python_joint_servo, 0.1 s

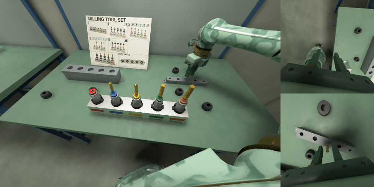R joints 119 71 -107 98 128 -105 52, 503 -427 72, 0 0 -100, 13 -99 0, 29. L joints 145 73 -103 107 -128 144 -146, 431 394 248, 1 0 -100, 81 -59 0, 43. Torso joints 212. Base. Camera 195 -24 418, 59 -20 -78, -32 -95 0
right.servo_j([2.085, 1.244, -1.869, 1.718, 2.226, -1.832, 0.907])
right.gripper.move(0.029)
left.servo_j([2.534, 1.270, -1.798, 1.872, -2.227, 2.520, -2.556])
left.gripper.move(0.043)
torso.move(0.212)
base.move(0.000, 0.000, 0.000)

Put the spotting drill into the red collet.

right.servo_j([2.085, 1.241, -1.869, 1.714, 2.227, -1.834, 0.906])
right.gripper.move(0.000)
